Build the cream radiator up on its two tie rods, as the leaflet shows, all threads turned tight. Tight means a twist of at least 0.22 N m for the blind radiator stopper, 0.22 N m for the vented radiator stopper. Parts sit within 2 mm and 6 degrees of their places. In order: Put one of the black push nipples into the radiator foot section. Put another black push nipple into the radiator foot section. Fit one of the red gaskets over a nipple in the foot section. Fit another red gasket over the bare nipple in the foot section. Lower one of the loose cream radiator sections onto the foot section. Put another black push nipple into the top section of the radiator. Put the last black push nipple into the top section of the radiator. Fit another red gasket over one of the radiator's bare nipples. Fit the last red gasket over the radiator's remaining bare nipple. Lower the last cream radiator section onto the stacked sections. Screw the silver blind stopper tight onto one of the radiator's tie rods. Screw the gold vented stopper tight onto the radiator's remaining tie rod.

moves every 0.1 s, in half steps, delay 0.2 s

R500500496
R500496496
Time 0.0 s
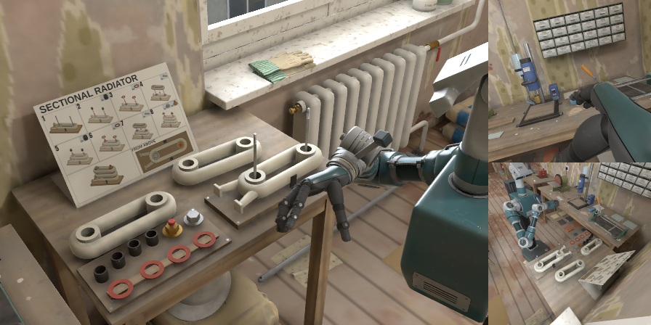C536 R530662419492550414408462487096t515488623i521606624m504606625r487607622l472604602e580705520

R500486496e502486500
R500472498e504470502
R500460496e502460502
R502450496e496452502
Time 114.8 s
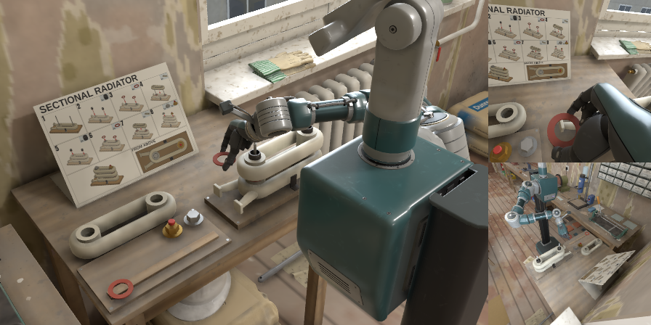C536 R487687515454589496490500600037t515507624i515574625m507544567r490541559l478541553e591651511

R562474565500512500500
R554482556500510500500e553474488
R541490543502508498500
R528496528502506498500
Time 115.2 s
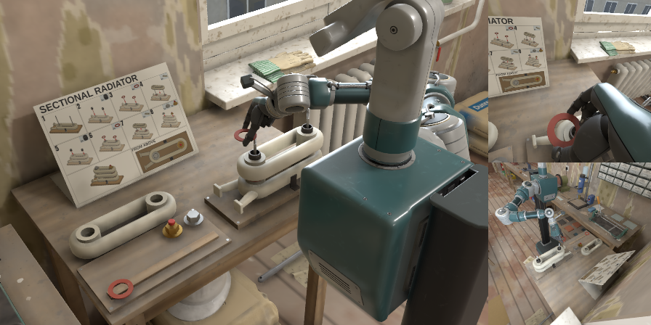C536 R500680530454589499499500600037t515507624i515574625m507544567r490541559l478541553e604645510

R513500513500504500500
hold
hold
hold
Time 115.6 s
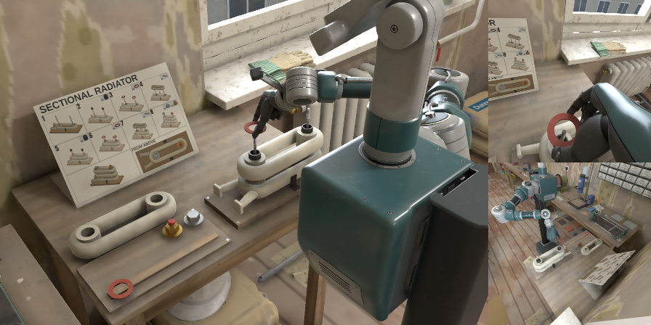C536 R505679536454589501503500600037t515507624i515574625m507544567r490541559l478541553e610642508

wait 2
R498498496
hold
Rt501507500
R500498496
hold
R500500498
R500510502
R500522504
R500538502
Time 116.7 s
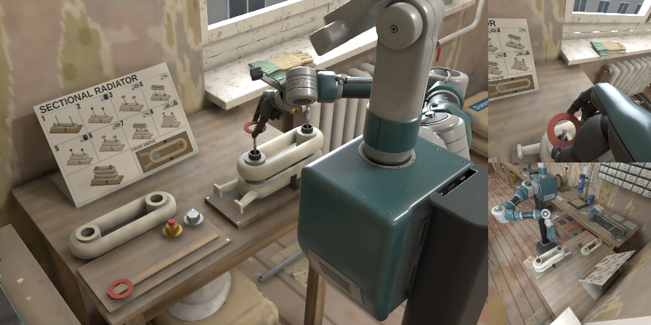C536 R505679536454589501503500600037t515507624i515574625m507544567r490541559l478541553e610642508

R500552500
R500558498
R500556496
R500546496
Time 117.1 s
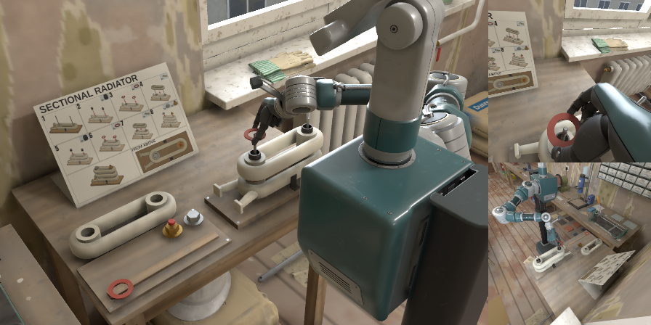C536 R505687537454589501503500600037t515507624i515574625m507544567r490541559l478541553e610645508

R500534498
R500518498e500500500
hold
hold
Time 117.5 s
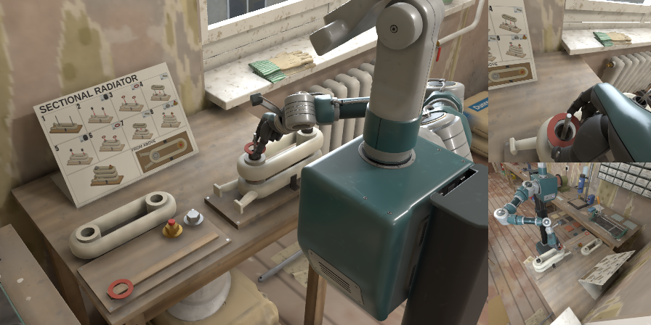C536 R505697537454589501503500600037t515507624i515574625m507544567r490541559l478541553e610649507

hold
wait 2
R498502498
R498504498
R498506498
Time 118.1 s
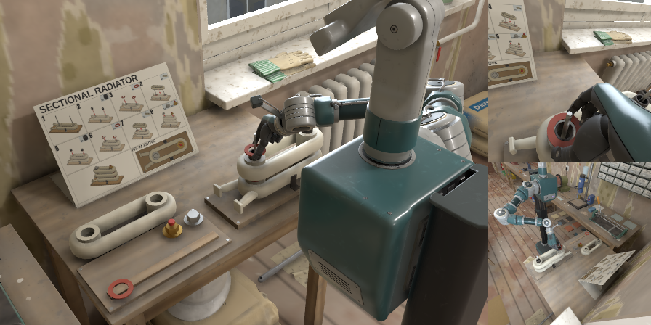C536 R505698537454589501503500600037t515507624i515574625m507544567r490541559l478541553e610648507

R498508498
R500508498
R500508498
R500508496
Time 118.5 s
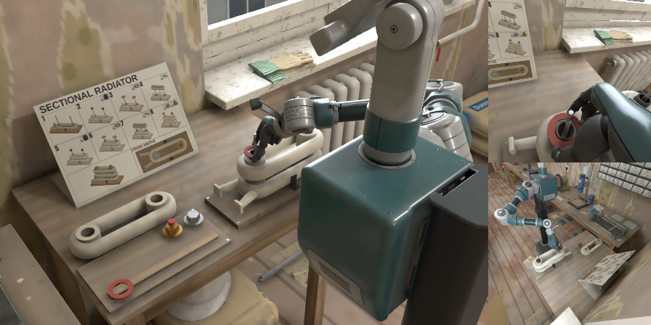C536 R505700537454589501503500600037t515507624i515574625m507544567r490541559l478541553e609649507

R498508496
R500508496
R500506498
R500504498
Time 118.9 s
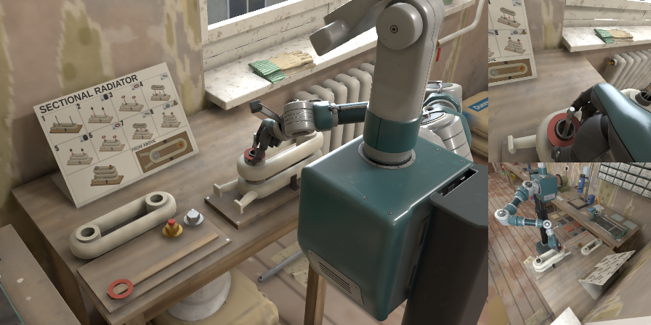C536 R505701537454589501503500600037t515507624i515574625m507544567r490541559l478541553e609650507

hold
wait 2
Rt500503500i500497500
R500496496t500499500i500499500
Ri500501500
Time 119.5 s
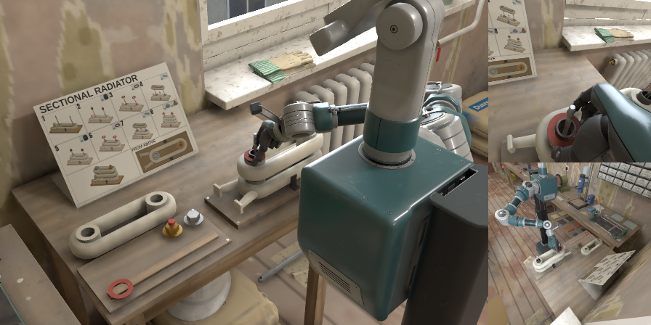C536 R505702537454589501503500600037t515507624i515574625m507544567r490541559l478541553e609650506

R500492498t500498500i500502500
R498482498t500498500i500502500
R498466498t500497500i500503500
R500442496t500494500i500511500m500500503r500500502l500500502
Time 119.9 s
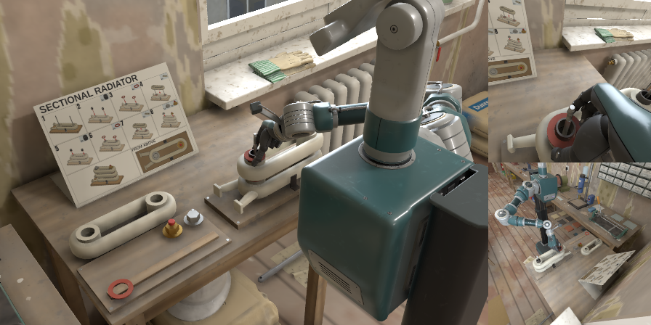C536 R505702537454589501503500600039t515505624i515576625m507544567r490541559l478541553e609650506

R498424494t500497500i500512500m500499505r500500503
R482422477500496500500t500501500m500500505r500500504
R463440459500492500500t500503500m500500504l500500502e473486514
R446486440500488500500t500504500m500500503r500500502e455502515
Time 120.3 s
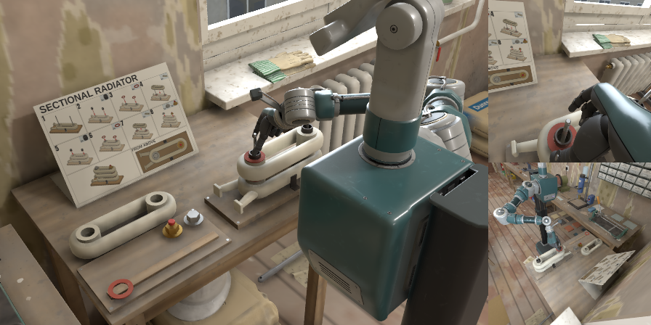C536 R505691537454589502503500600049t515500624i515585626m507544569r490541561l478541555e609647507

R437526431500488500500r500500502l500500502
R431546425500486500500r500500502
R429544423500486500500
R430540421500486500500r500499501l500499501e432536501
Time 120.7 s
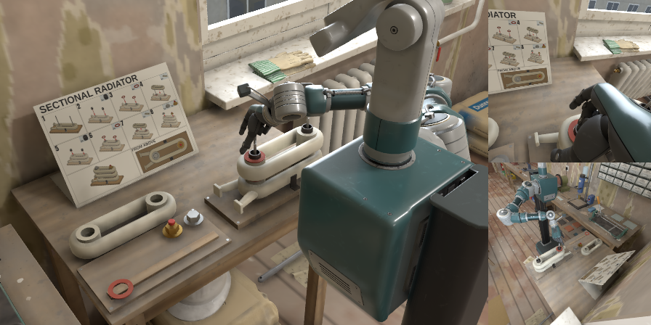C536 R495686526454589498496500600047t515504624i515589625m507544574r490541564l478541557e601648510

R430538419500486500500r500499501e428534497
R430536421500488502500l501499501e426534493
R430538421500488502500e425536489
R430538421500486500500e425536485
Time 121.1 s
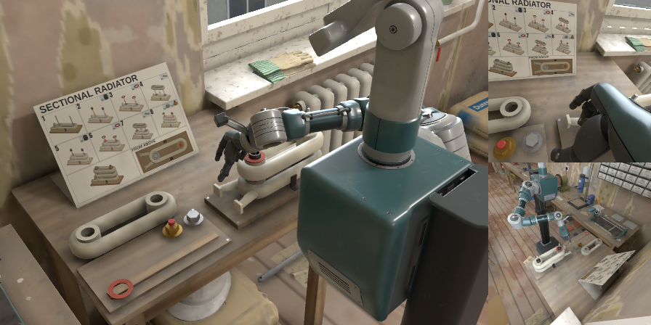C536 R480695509455589493486500599046t515505624i515589625m507543574r490540566l478540558e586656510

R429538423500486500500l501499501e425536479
R429536423500486500500e426532475
R430536421500486500500e426530471
R430538421500486500500e426528467
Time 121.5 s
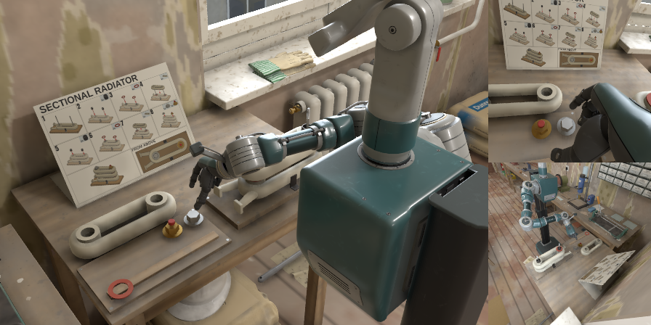C536 R465704493455589489476500597046t515505624i515589625m507544574r490540566l479539559e569663507

R430538421500488502500e427526463
R430536421500488502500e427524459
R430536421500486500500e429522455
R430536421502486500500e431520451
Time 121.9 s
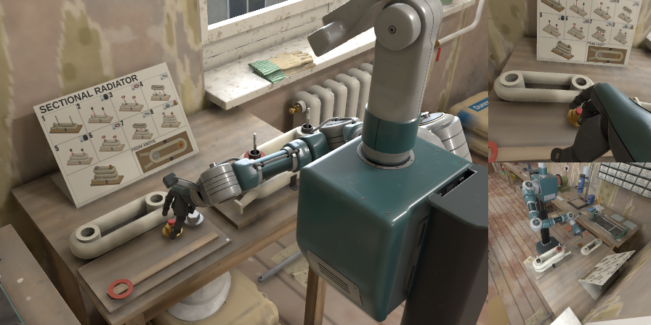C536 R450712476457589484467500594046t515505624i515589625m507544574r490540566l479539560e553669499

R431536423502488502500e434516447
R435534427500488502500e440512448
R442530438500488500500
R457524451500492500500
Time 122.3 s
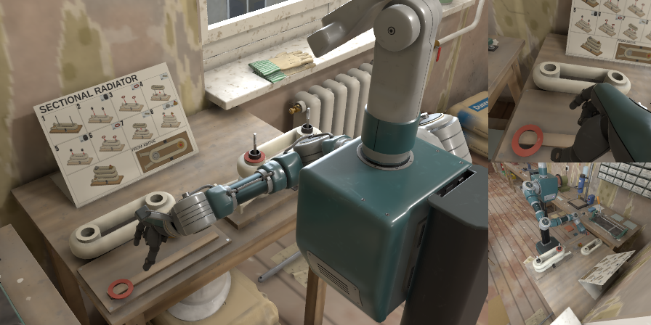C536 R436720460458589481458500591046t515505624i515589625m507544574r490540566l479539560e538674489

R472514466500496500500
R487506483
R496500494500498502500
R500500500
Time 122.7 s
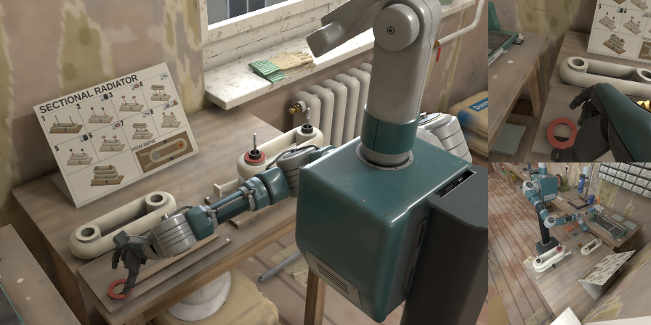C536 R426725449459589478452500588046t515505624i515589625m507544574r490540566l479539560e530676480

R502500500500500500500
R502502500
R500510502
R500522506
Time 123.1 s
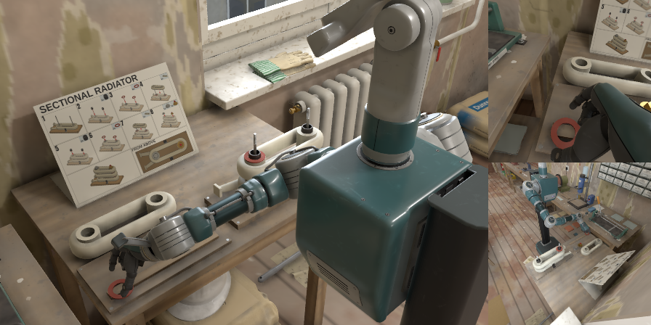C536 R425725448459588478452500588046t515505624i515589625m507544574r490540566l479539560e529676479

R500530506e500504496
R500530504
R500526502
R502522500
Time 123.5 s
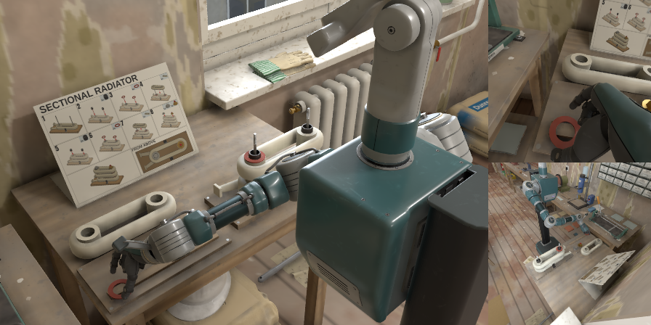C536 R425729449459589478452500588046t515505624i515589625m507544574r490540566l479539560e530677478

R500512498
R500504498
hold
hold
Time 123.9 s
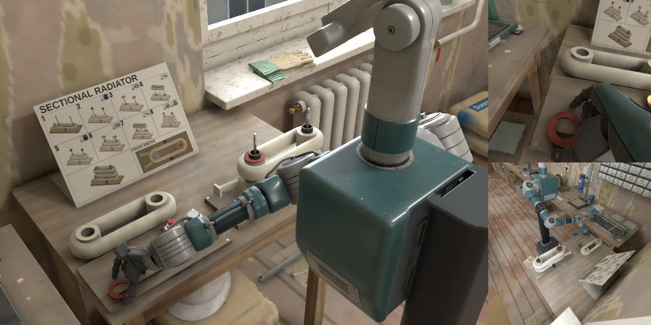C536 R425734450459588478452500588046t515505624i515589625m507544574r490540566l479539560e530678477

hold
hold
R502500500
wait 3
Rt500505500i500495500
hold
Rt500505500i500495500
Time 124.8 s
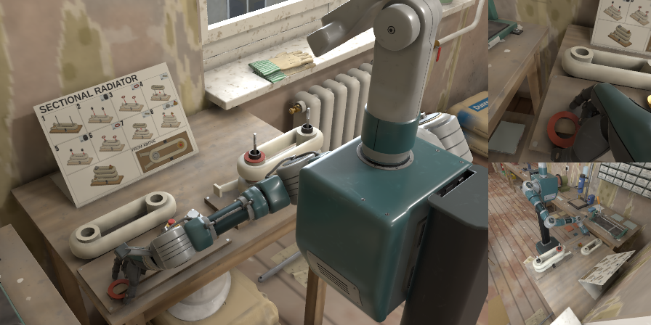C536 R425734450459588478452500588046t515505624i515589625m507544574r490540566l479539560e530678477

Rt500504500i500495500
Rt500504500i500495500
Rt500499500i500495500
Ri500495500
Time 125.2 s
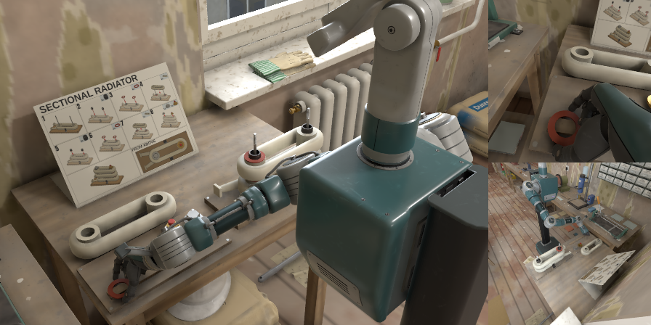C536 R425734450459588478452500588038t515510624i515582625m507544574r490540566l479539560e530678477

Ri500495500
Ri500495500
R502500498i500499500
Rt500506500i500497500r500500499l500500499
Rt500508500i500495499m500500497r500500497l500500498
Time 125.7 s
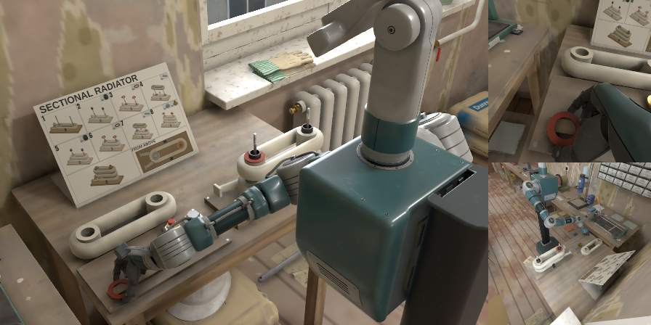C536 R425734450459588478452500588037t515508624i515577626m507544574r490540566l479539560e530678477

R502492500t500508500i500494499l500500497
R502476500i500493499m500500497r500500497
R509454509m500500497r500500497l501501497
R524436522500502500500m500500497e515474539
R543434539500504500500m500500497r500501498e532472554
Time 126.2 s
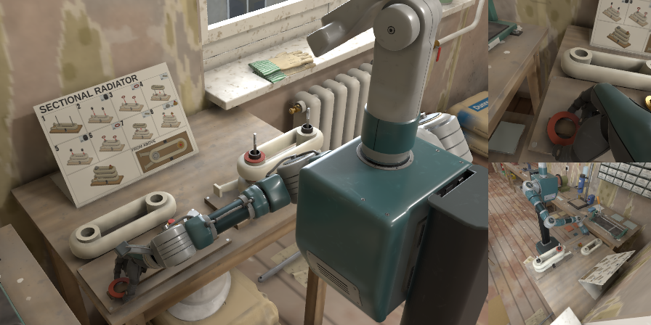C536 R426732450459589478452500588035t515510624i515577625m507544571r490540563l479539557e530678478

R560442556500506500500m500500497r500501498l500501499e552476562
R571452567500508500500e568480561
R575454572500508500500e574478559
R575456570500508500500e576476554
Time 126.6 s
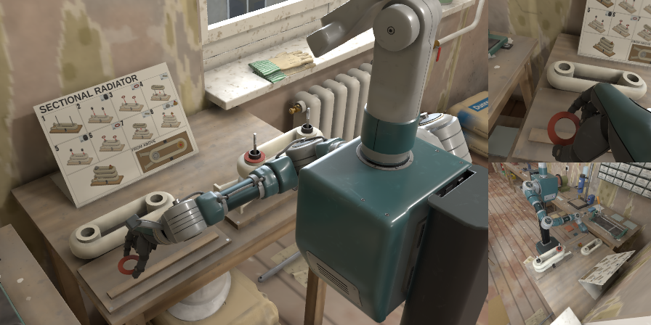C536 R434719458459589479454500589035t515510624i514577625m507544567r490541560l479540555e537673489

R575458570500506500500e579472550
R575458570500506500500e581470544
R575458570500508500500e583468538
R575458570500508498500e584466534
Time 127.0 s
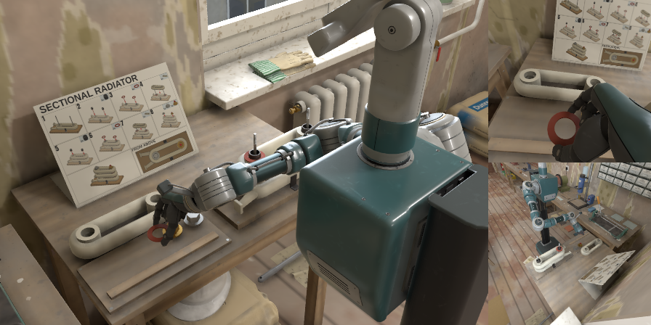C536 R450710474457588481459500591035t515510624i514577625m507544566r490541560l479541554e554668501

R573456569500508498500e584464528
R573458569500508500500e587462522
R573458569502508500500e589458518
R575458570502506500500e591454513
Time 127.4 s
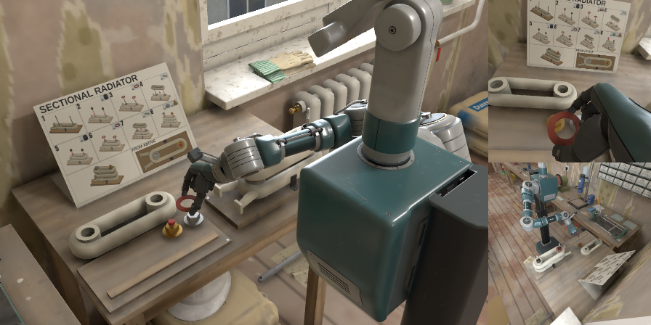C536 R465701490456588483465500594035t515510624i514577625m507544566r490541560l479541554e572661508

R573456569500506500500
R575456570500508498500
R573456569500508500500
R573458569500508500500
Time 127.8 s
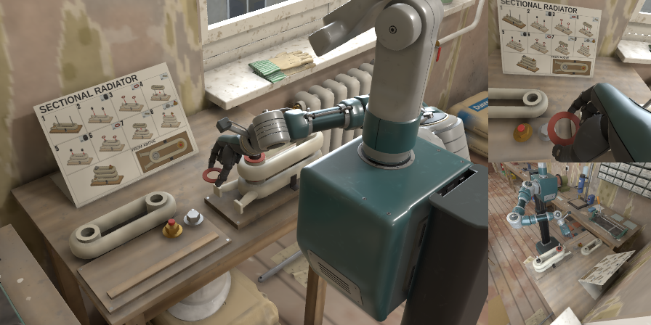C536 R481692506455588486470500595035t515510624i514577625m507544566r490541560l479541554e591652511

R575460570500508500500
R577462570500508500500e578456478
R577468572500508500500e576460473
R579476574500508498500e570464471
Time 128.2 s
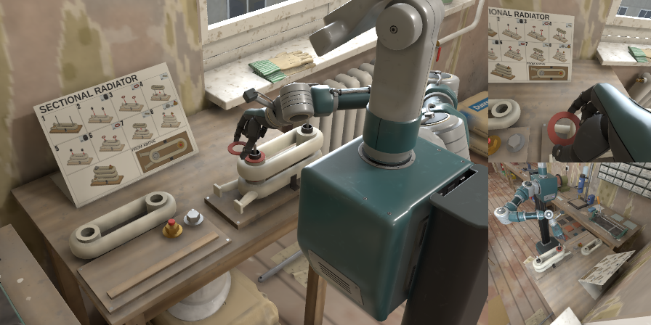C536 R497684521455588489475500597035t515510624i514577625m507544566r490541560l479541554e608644509

R579484574500508498500
R581490574502508500500
R581496574502508500500
R581500576500508500500
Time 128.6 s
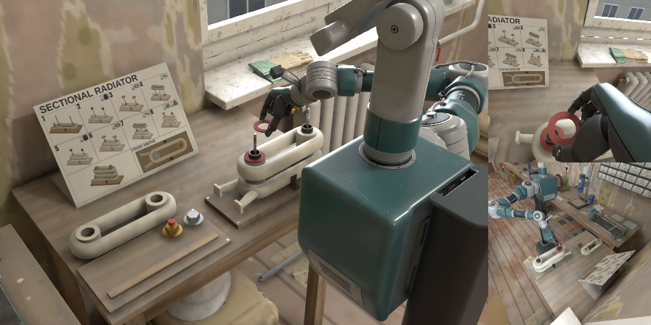C536 R513678538454589491481500598035t515510624i514577625m507544566r490541560l479541554e623636503

R579502576500508500500
R577504572500508500500
R571504565502506500500
R558504552502506500500
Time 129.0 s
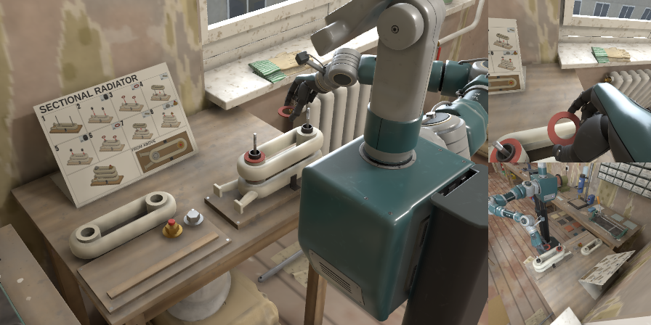C536 R530678555454588494487500599035t515510624i514577625m507544566r490541560l479541554e632632497

R541502537
R525500520500502498500
R510498507t499507500i502494500r500501499l500500499
hold
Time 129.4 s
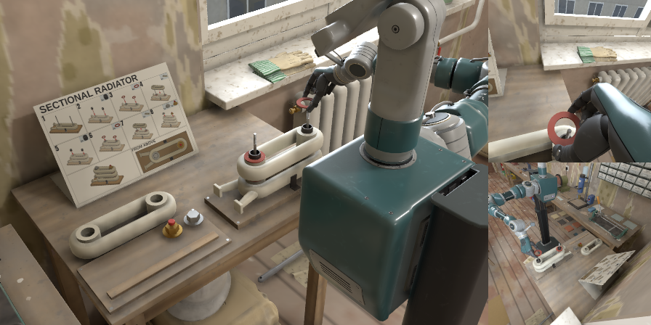C536 R543679567453588496490500600035t515510624i514577625m507544566r490541560l479541554e635631494

hold
hold
hold
hold
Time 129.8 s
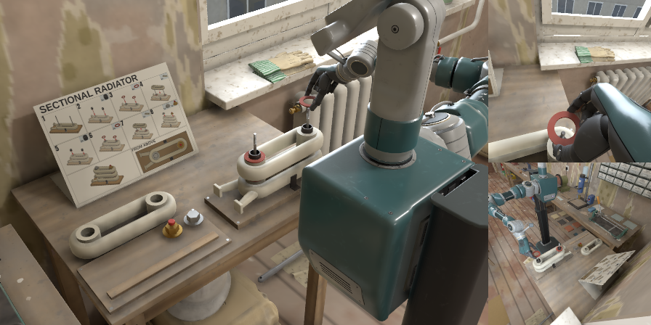C536 R544679568454589496491500600035t514510625i516577626m507544566r490542559l478541553e635631494

hold
R498498494t502506500i500493499
hold
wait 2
R498512498
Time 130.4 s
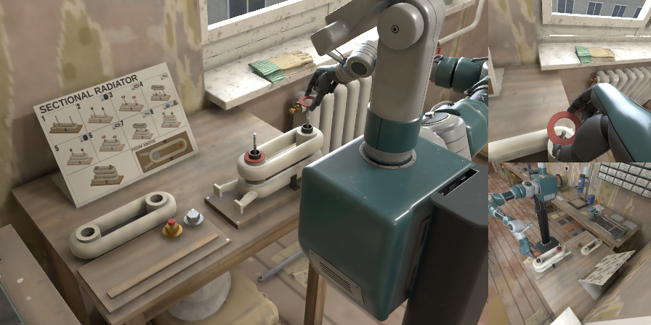C536 R544679568454589496491500600035t515510625i516577626m507544566r490542559l478541553e635631494

R498526498
R498544498
R500554498
R500558496
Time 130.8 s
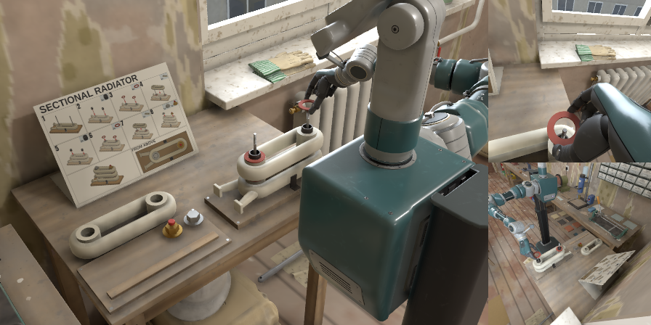C536 R544683568454589496491500600035t515510625i516577626m507544566r490542559l478541553e635631495

R498552496
R498542498
R500530498
R500516496
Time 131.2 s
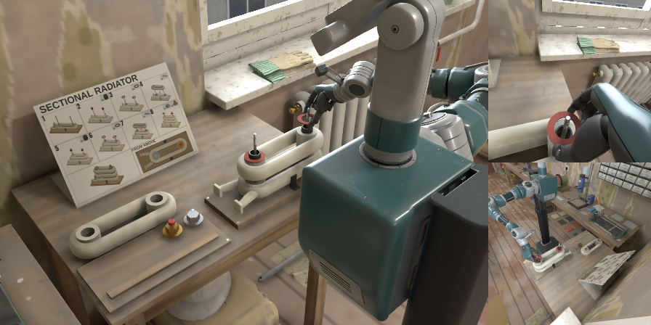C536 R544695568454589496491500600035t515510625i516577626m507544566r490542559l478541553e633634495

hold
hold
hold
hold
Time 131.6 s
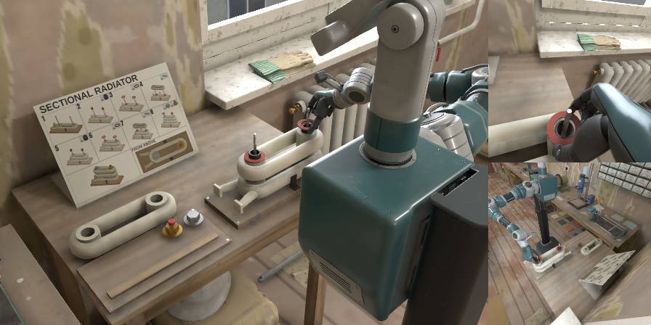C536 R544698568454589496491500600035t515510625i516577626m507544566r490542559l478541553e633635496

R498502498
R498506498
R500508496
R500508496
R500508496
R500508498
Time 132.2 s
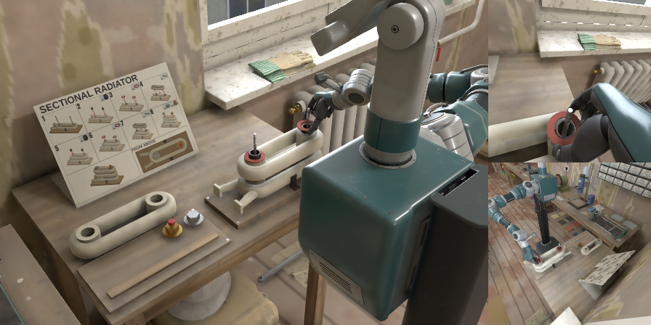C536 R544700568454589496491500600035t515510625i516577626m507544566r490542559l478541553e632636496

R500506498
R498506496
R498504496
hold
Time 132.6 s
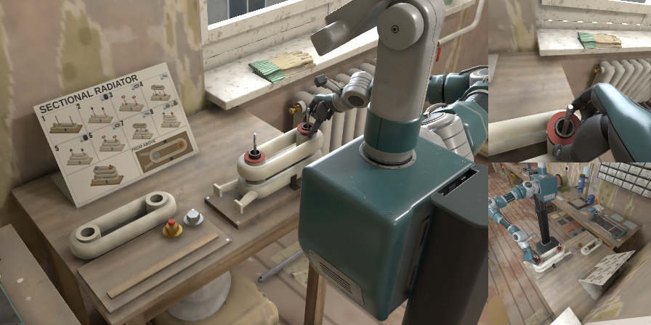C536 R544701568454589496491500600035t515510625i516577626m507544566r490542559l478541553e632636496

hold
hold
R500498494
R502498494
hold
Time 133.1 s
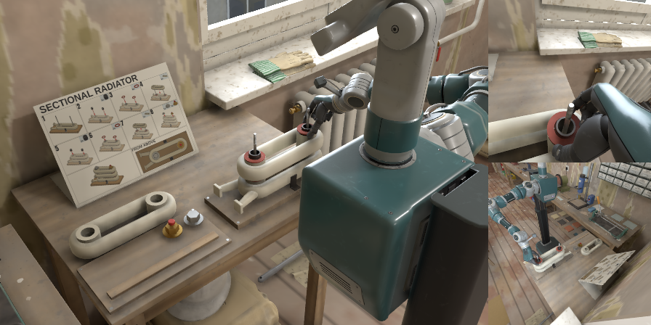C536 R544702568454589496491500600035t515510625i516577626m507544566r490542559l478541553e632636496

hold
hold
Rt500503500i500497500
R500496496t500501500i500500501
Rt500499500i500501500
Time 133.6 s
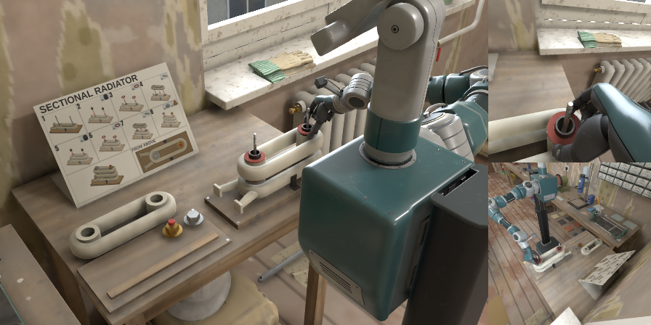C536 R544702568454589496491500600035t515510625i516577626m507544566r490542559l478541553e632636496

R500492496t500498500i500501500
R498484496t500497500i500502499
R498472496t500497500i500503500
R498450498t500492500i500511500m500500503r500500502l500500502
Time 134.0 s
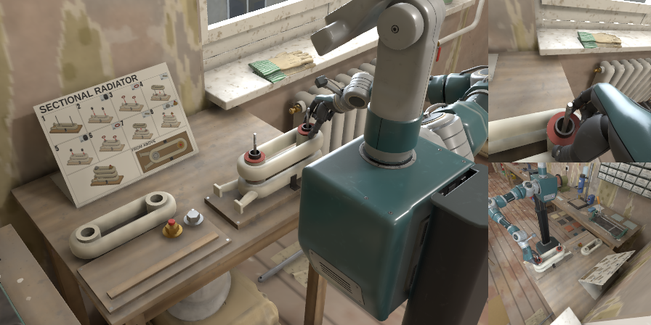C536 R544701568454589496491500600038t515508625i515579626m507544566r490542559l478541553e632636496

R500432498t500494500i500510500m500500505r500499505l501498503
R500422496t500498500m500500506l501498503
R500424496m500500505r500499504l501499503
R498440496l500500502
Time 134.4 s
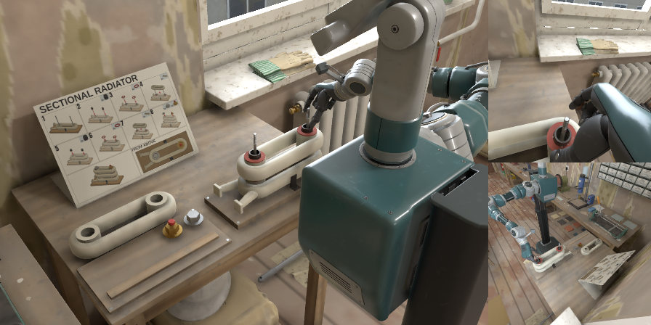C536 R544690568454589496491500600049t515502625i515589626m507543570r490541562l479539556e634634495

R498458496r500500502l500500502
R500478496
R500490498l500500501
hold
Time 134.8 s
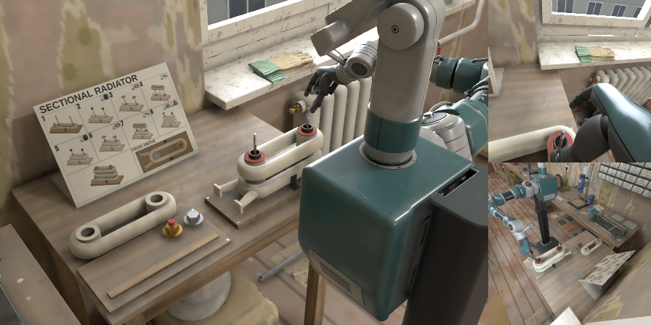C536 R544679568454589496491500600049t515503625i515590626m507543574r490540565l479539558e635631494

hold
Rt500505500i506495500m499495501r500496502l502498503
Rt500517499i506492500m499500506r499501507l501501507
Rt500516500i504492500m499503508r499501508l500501507
Ri501495500m499503509r498502508l498501507
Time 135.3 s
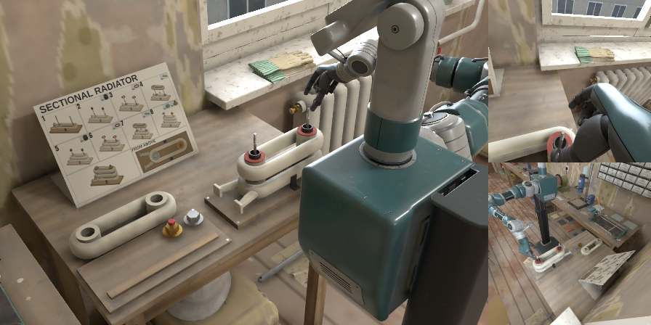C536 R544679568454589496491500600043t515506625i519587626m506541575r490538567l480538561e635631494

Rt500504500m500504509r499503508l498502507
Rm500505509r499503508l499502507
Rm500505509r500504508l499503507
Rm499506508r500505508l499504507
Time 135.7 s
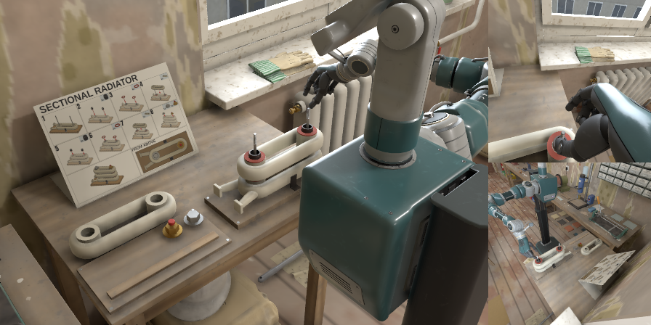C536 R544679568454589496491500600028t515520625i521581626m505545586r489542578l477540570e635631494

Rm499507508r500505508l500505507
Rm499508508r500506508l500505507
Rm499508507r500507508l500506506
Rm500508507r500507507l499506506
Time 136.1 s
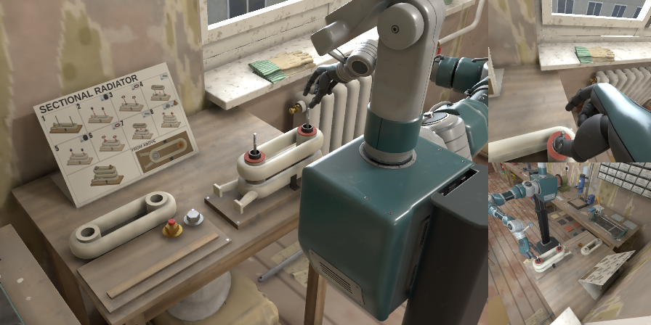C536 R544679568454589496491500600032t515520624i521581626m504553597r488547589l477545580e635631494

R498498496m500506506r500507507l500506506
R487496489502498500500m501503505r500505506
R471494480504496500500m500502504r500503505l500503504
R450492468506492498500m500502504r500502504l500502504e489502511
